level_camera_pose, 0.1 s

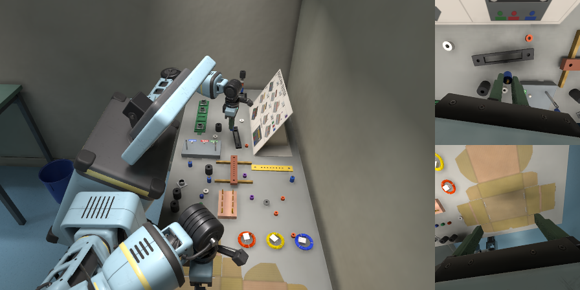R -34 706 333, 0 100 0, -4 0 -100, 110. L 69 892 1189, 0 100 -1, -26 -1 -97, 18. Base. Camera 983, 0 65 76, 100 0 0
R491676333500600500496500400110 L517723547500600499474499403018 B500500500

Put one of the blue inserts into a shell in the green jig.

L512723559500600500474500403014
